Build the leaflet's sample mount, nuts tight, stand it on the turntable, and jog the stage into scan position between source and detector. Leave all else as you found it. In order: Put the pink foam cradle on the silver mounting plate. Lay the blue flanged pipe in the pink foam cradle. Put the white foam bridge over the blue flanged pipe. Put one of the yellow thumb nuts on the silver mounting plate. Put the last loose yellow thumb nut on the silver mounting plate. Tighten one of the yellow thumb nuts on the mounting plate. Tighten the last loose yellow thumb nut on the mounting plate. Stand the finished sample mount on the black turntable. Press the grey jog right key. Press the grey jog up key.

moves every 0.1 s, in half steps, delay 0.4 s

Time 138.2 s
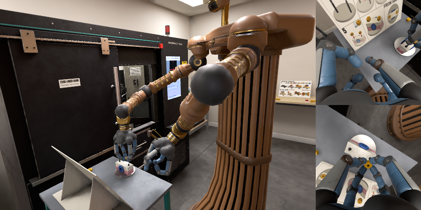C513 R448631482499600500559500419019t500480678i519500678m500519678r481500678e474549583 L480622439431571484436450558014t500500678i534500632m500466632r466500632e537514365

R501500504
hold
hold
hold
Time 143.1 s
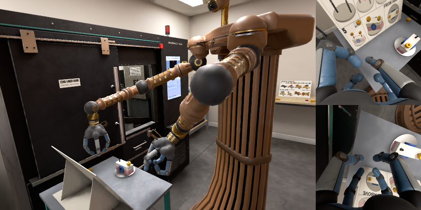C513 R394628500501600499539499408046t500467679i533500679m500533679r467500679e468537569 L480622439431571484436450558014t500500678i534500632m500466632r466500632e537514365

R502510498
hold
hold
hold
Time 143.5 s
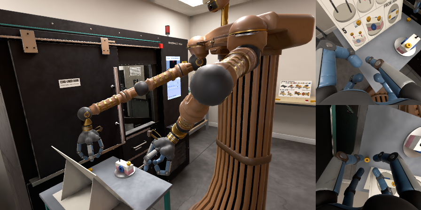C513 R386637498501600500534499406046t500467679i533500679m500533679r467500679e469538555 L480622439431571484436450558014t500500678i534500632m500466632r466500632e537514365

hold
hold
hold
R505496503e498504492 L502496502e500502498
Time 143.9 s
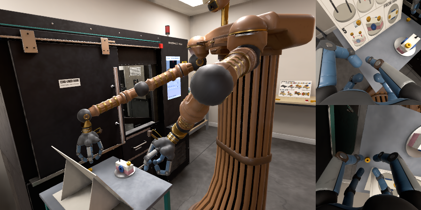C513 R386638498500600500534500406046t500467679i533500679m500533679r467500679e469538555 L480622439431571484436450558014t500500678i534500632m500466632r466500632e537514365

Re496510499 Le499504496
Re494516501 Le499506496
Re494518501 Le499506496
Re494522501 Le499506496
Re496522499 Le499506496
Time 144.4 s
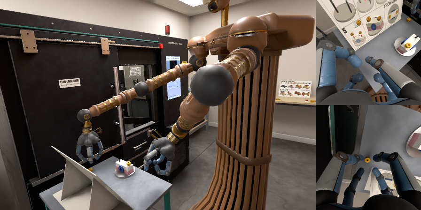C513 R386638498500600500534500406046t500467679i533500679m500533679r467500679e469540557 L481622439431571484436450558014t500500678i534500632m500466632r466500632e537515364

Re496522499 Le500508498
Re495520497 Le500506498
Re496516493 L500500502e500506498
R502498502e498512490 L500500502e500504500
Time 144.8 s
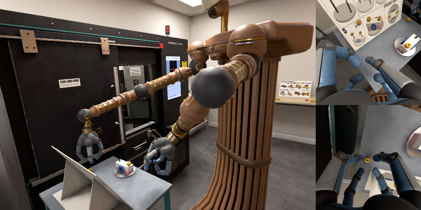C513 R386638498500600500534500406046t500467679i533500679m500533679r467500679e467544562 L480622439431571484436450558014t500500678i534500632m500466632r466500632e538516363

Re501510485
hold
hold
hold
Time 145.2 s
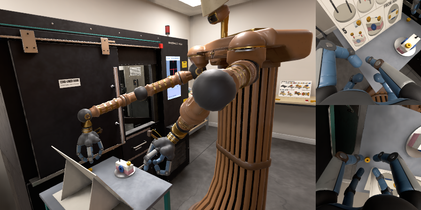C513 R386638498500600500534500406046t500467679i533500679m500533679r467500679e466548564 L480622439431571484436450558014t500500678i534500632m500466632r466500632e538518362

hold
R500510498500510500500
R494524493500520500500
R491532488500526502500
R491534486500528502500
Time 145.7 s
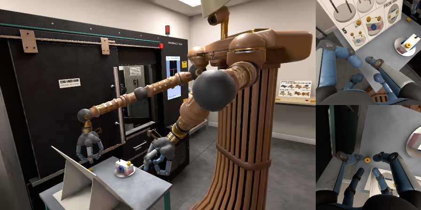C513 R386638498500600500534500406046t500467679i533500679m500533679r467500679e466549564 L480622439431571484436450558014t500500678i534500632m500466632r466500632e538518362

R496530489500522502500
R499524494500512502500
R502522500500506502500
R503524503
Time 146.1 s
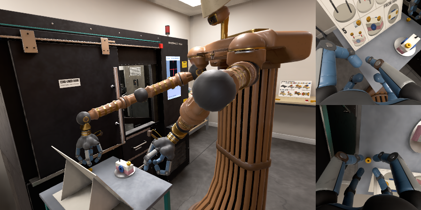C513 R384643496500600500519500402046t500467679i533500679m500533679r467500679e468551554 L480622439431571484436450558014t500500678i534500632m500466632r466500632e538518362

R503526503
R505522503
R507512503
R507502505
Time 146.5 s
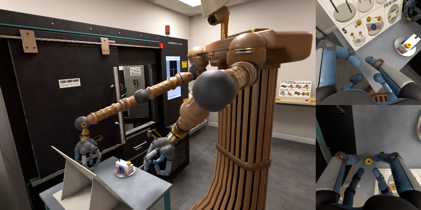C513 R383651494500600500510500400046t500467679i533500679m500533679r467500679e470552546 L480622439431571484436450558014t500500678i534500632m500466632r466500632e538518362

hold
Rm500501500
hold
hold
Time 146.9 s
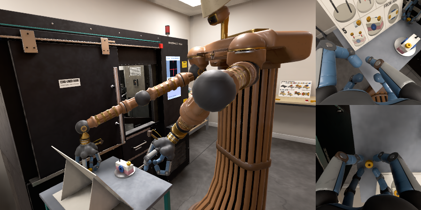C513 R382654494500600500510500401045t500467679i533500679m500532679r467500679e472552539 L480622439431571484436450558014t500500678i534500632m500466632r466500632e538518362

hold
Rt500503500i498500500m499498500r502500500
Rt500505500i495500500m500496500r505500500
Rm500496500
Rt500505500i495500500m500495500r505500500
Rt500505500i495500500m500495500r505500500
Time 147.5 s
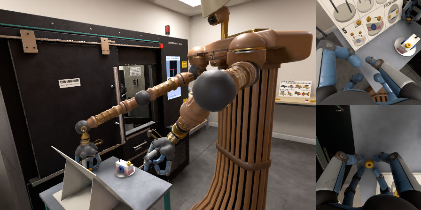C513 R382654494500600500510500401045t500468679i532500679m500532679r468500679e472552539 L480622439431571484436450558014t500500678i534500632m500466632r466500632e538518362

Rt500505500i495500500m500495500r505500500
Rt500505500i495500500m500495500r505500500
Rt500505500i495500500m500495500r505500500
Rt500505500i495500500m500495500r505500500
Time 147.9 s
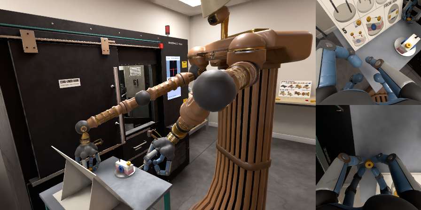C513 R382654494500600500510500401033t500474679i526500679m500527679r474500679e472552539 L480622439431571484436450558014t500500678i534500632m500466632r466500632e538518362

Rt500503500i495500500m500495500r505500500
Rt500503498i496500498m500496498r504500498
Rt500507496i489500494m500489494r511500494
Rt500512492i483500489m500482489r517500489
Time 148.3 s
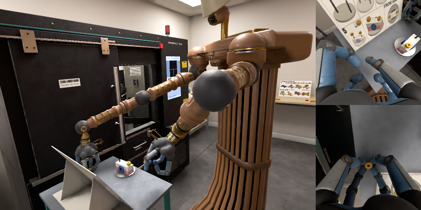C513 R382654494500600500510500401023t500480679i521500679m500522679r479500679e472552539 L480622439431571484436450558014t500500678i534500632m500466632r466500632e538518362

Rt500513493i481500489m500481489r519500489
hold
Ri482500490m500482490r518500490
hold
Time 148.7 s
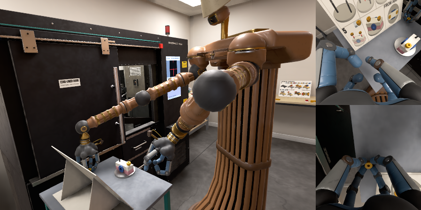C513 R382654494500600500510500401020t500481678i520500679m500520679r480500679e472552539 L480622439431571484436450558014t500500678i534500632m500466632r466500632e538518362

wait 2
R509484504
R510472506500498500500
R510464510500488500500
R513462512498476500500
R516450515498456498500e482484547
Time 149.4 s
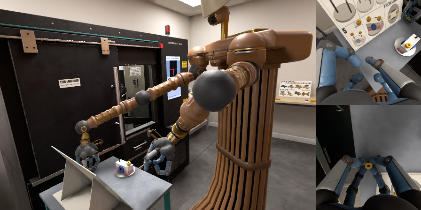C513 R382654494500600500510500401019t500481678i520500678m500520678r481500678e471552541 L480622439431571484436450558014t500500678i534500632m500466632r466500632e538518362

R516436517500436498500
R520428518500424498500
R530430516500420498500
R541446511500418498500e490480547
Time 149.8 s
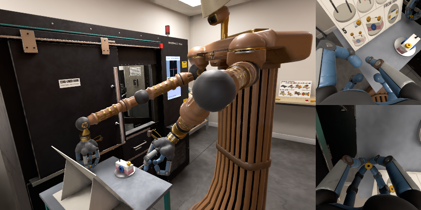C513 R384647495499600500524500403019t500481678i520500678m500520678r481500678e468551556 L480622439431571484436450558014t500500678i534500632m500466632r466500632e538518362

R552464505500416498500e495486544
R564482501500416498500e498496539
R575494496502418498500e504504538
R581500495502418498500e503504532
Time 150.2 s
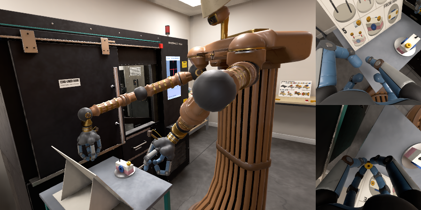C513 R389632498499600500573501432019t500481678i520500678m500520678r481500678e465547571 L480622439431571484436450558014t500500678i534500632m500466632r466500632e538518362

R582502492500416498500e505506532
R582502492500416498500e504504526
R582502492501418496500e504502520
R580502493501420496500e501496514
